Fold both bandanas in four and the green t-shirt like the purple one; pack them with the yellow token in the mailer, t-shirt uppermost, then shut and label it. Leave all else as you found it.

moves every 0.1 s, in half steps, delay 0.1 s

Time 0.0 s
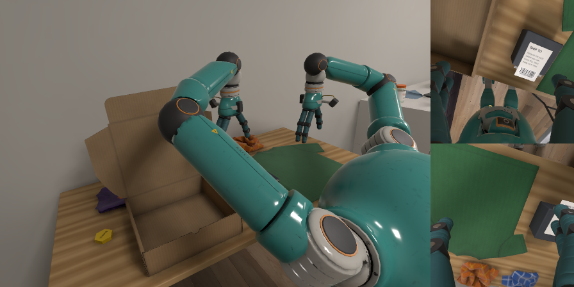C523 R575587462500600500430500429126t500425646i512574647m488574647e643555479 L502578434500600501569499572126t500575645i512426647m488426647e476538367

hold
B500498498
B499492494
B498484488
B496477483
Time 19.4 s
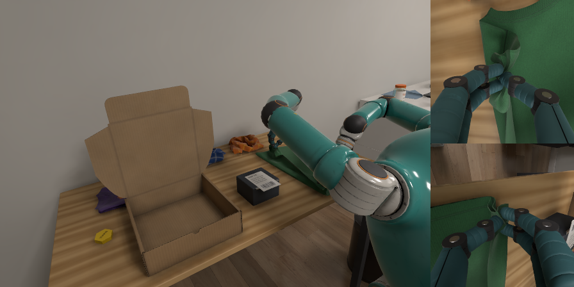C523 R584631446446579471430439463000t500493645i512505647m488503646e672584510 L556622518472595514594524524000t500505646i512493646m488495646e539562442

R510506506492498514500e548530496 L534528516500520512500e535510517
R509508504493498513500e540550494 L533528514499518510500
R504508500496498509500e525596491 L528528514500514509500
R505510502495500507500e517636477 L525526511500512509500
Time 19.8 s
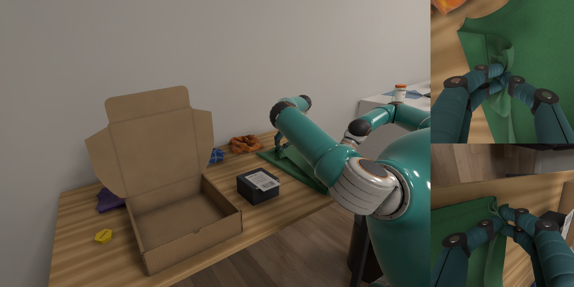C523 R586632447439572467437430466000t500493645i512505647m488503646e682592509 L563628521467593518594532510000t500505646i512493646m488495646e547564446

R506510506497502506500e517632470 L521524509499510507500
R506510506497502506500e514602467 L517522506499510507500
R504508503e509572475 L512520505500508504500
R504508503497500504500e509546479 L509518504499506503500
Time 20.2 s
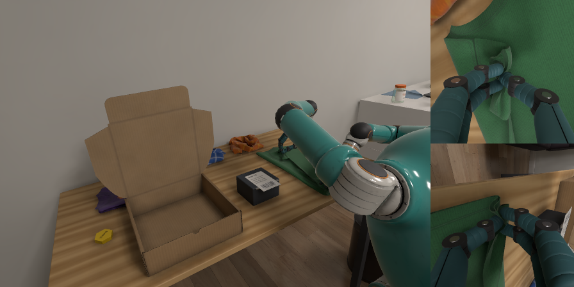C523 R587634448435568465440427468000t500493645i512505647m488503646e686617504 L568633523463591521593537503000t500505646i512493647m488495646e552567448

Re507526487 L505510504501504502500
R502504499 L504506503501502502500
hold
L500502500
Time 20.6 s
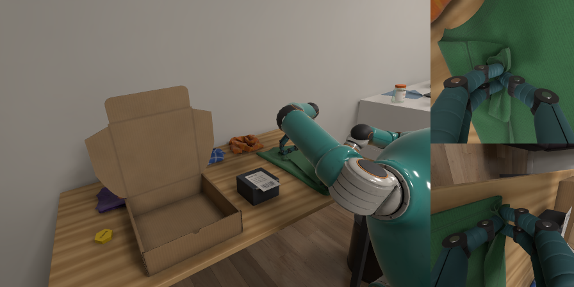C523 R588635448435567465441426469000t500493645i512505647m488503646e687624501 L569635524462590522592538501000t500505646i512493647m488495646e553569448

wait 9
Rt500525485i500479489m500482490 Lt500474483i500520489m500519490
Rt500513492i500491494m500493495 Lt500488491i500509494m500507495
R500498500502500499500t500492499i500510499m500512500 Lt500509498i500491499m500490500
R500498500503500496500t500481501i500520500m500522501 L502500499t500521500i500481500m500480501
R500498500503500496500t500478501i500521500m500523501 Lt500523501i500479501m500478501
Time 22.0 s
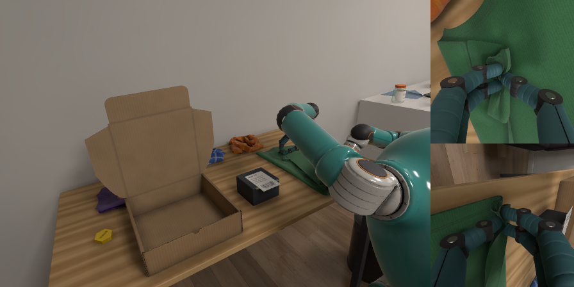C523 R588635448435568465440426468002t500490644i512510646m488508645e687624501 L569635524462590522592538501002t500509644i512490645m488490645e553569448

R501498502503500496500t500486501i500514501m500515501 L504500500t500515501i500487501m500486501
R504498503502500495500t500495500i500505500m500505500 L505500502m500495500
R505498502503500494500 L507500501t500501500
R506498503503500494500e490496503 L507500501
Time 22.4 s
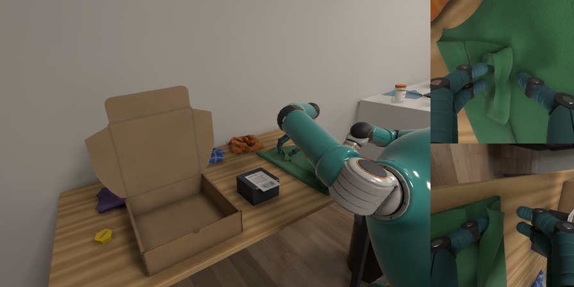C523 R588635448437570466438429467035t500473645i512526647m488526647e685622502 L570635524462590522592539501037t500528645i512474646m488474646e554569449

R506498503503500494500t500498501e489500501 L509500500i500501500
R505498504503500494500e489502501 L509500500502502499500
R506498503504500495500t500499500e491500500 L511500499
R507500505504500495500e493502499 L509498500
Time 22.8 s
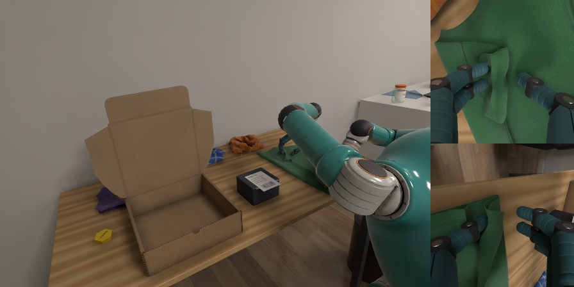C523 R590634449441574468435433465037t500472646i512526646m488526647e683621502 L571635524463590523592538500037t500528645i512474646m488474646e554569449

R509500504503500494500t500501500e491502500 L512500500
R509498504505500488500e482492505 L512500500501498497500
R510498506507500484500 L514500501503498496500
R511498508511500483500 L519500501503498496500
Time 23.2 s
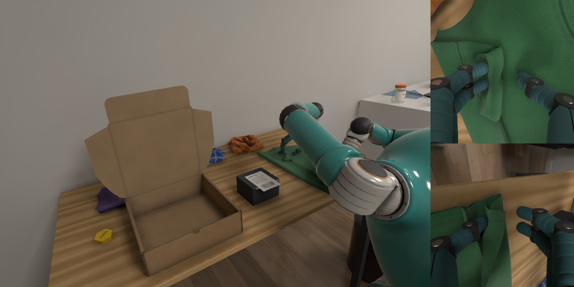C523 R592634450446579471431438463036t500473646i512526646m488526647e681621503 L574635524464590523593537501037t500528645i512474646m488474646e555569449

R512500509511500483500 L522500499
R515500510510500481500 L523498501503498496500
R517500509510500481500 L523500501
R516498512510500481500 L521500500503500496500
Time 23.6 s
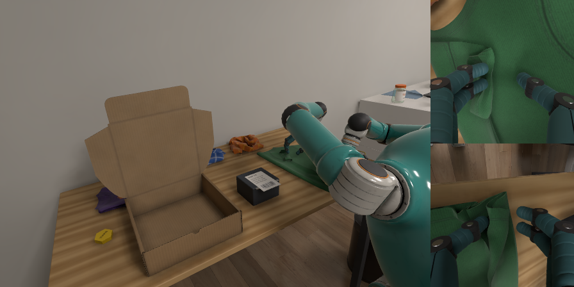C523 R595634452457587477423451459036t500473646i512526646m488526646e675615505 L579635524466591524594535503037t500528645i512474646m488474646e557569449

R518498513510500481500 L520498498503498496500
R519490514512502480500 L516490496502496492500
R520482516512500477500 L513484495500492488500
R520472519512500477500 L509472495500490488500
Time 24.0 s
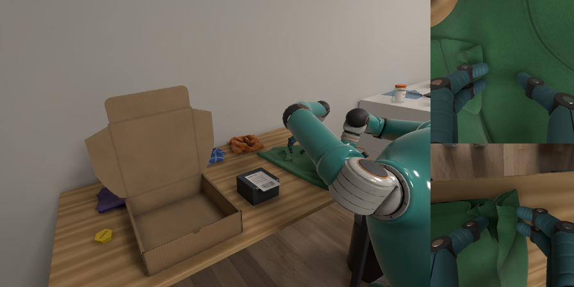C523 R599633455470594485417466456036t500473646i512526646m488526646e670608507 L583633523469592525595531505037t500528645i512474646m488474646e558568449

R518466520512500480500e478438510 L509466495500492488500
R516466516509500483500e489432509 L507466496500494491500
R514472513507500487500e493446504 L507474496499494494500
R509480509504500491500e497462502 L503482498500496496500
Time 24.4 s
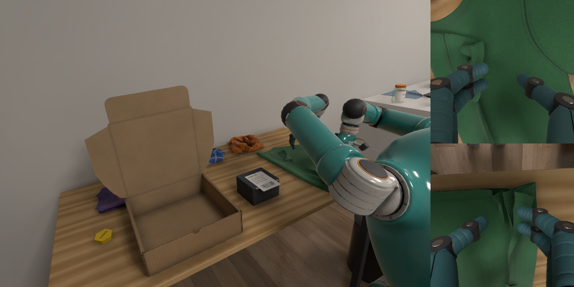C523 R603626459484598492413482454036t500473646i512526646m488526646e666596509 L585627522475594523597523511037t500528645i512474646m488474646e557566448

R506488506503500494500e498470501 L502490499
R502494503 L502494499
L502498499
hold
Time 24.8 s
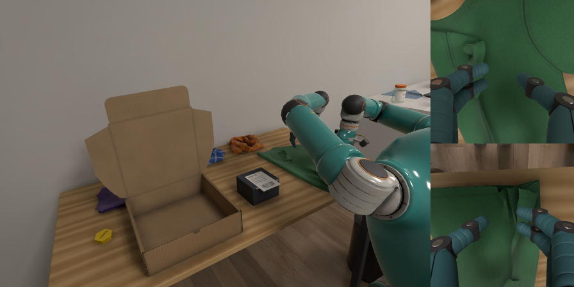C523 R605624460487599494413486453036t500473646i512526646m488526646e666590510 L585625522476594523597522512037t500528645i512474646m488474646e557564448

hold
R497502499t500496500i500504500m500504500 L492500498499500498500
R495504496501500497500t500487500i500512500m500512500 L482500496499500494500
R493508492t500486500i500514500m500514500 L468500495497500490500
R492510490503500496500i500510500m500510500 L458500494496502489500
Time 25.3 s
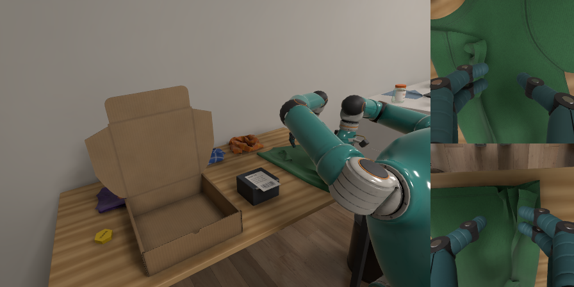C523 R604625460488599494413487453045t500468646i512530647m488531647e665590509 L584625522478595522597520512037t500528645i512474646m488474646e554564448

R491512489502500495500e478494498 L453502494494502490500
R490512490502500495500e477486497 L452502492493502488500
R492514493503502496500e486490499 L454504491495502487500
R493514492e486492496 L454506491496502489500
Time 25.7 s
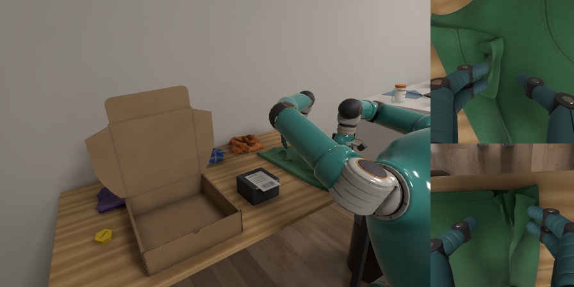C523 R603627458492600495412490453064t500459646i512540647m488540647e660589509 L574625520486597519599512510037t500528645i512474646m488474646e545565445

R495516491501500497500e490494499 L455512493496500489500
R496516493e490502499 L457518492496500489500
R495516496 L458526491496500489500
R495516496 L463528491497500490500
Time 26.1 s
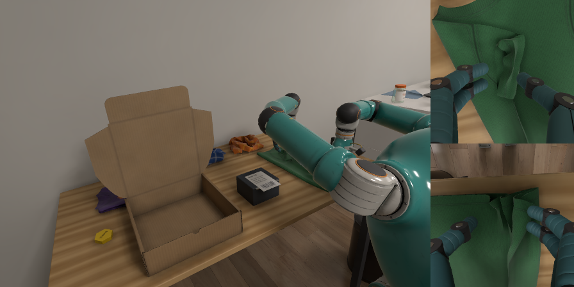C523 R601630456493600496412492454064t500459646i512540647m488540647e658588509 L565628518495599516599504509037t500528645i512474646m488474646e536568442

R498512497 L472522495499500494500
R498508497502500499500 L482516496500500496500
R499504498
L497502499499500498500
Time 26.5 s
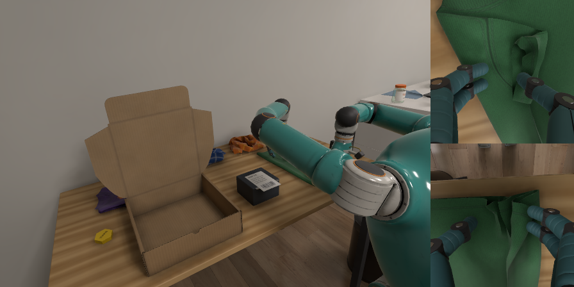C523 R601633455494600497412493454064t500459646i512540647m488540647e656590508 L559632517500599515600498509037t500528645i512474646m488474646e530571440

hold
hold
R500502500 L502502499
R500506500 L503508501
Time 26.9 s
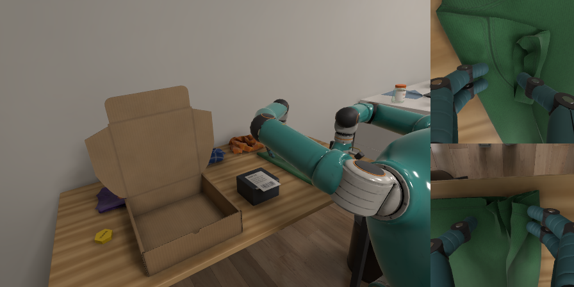C523 R601633455494600497412493454064t500459646i512540647m488540647e656590508 L558633517501599514600498509037t500528645i512474646m488474646e530572440

R500512500 L502514503
R500516500 L502518503
R497516499 L502516503
R497512499 L503512501
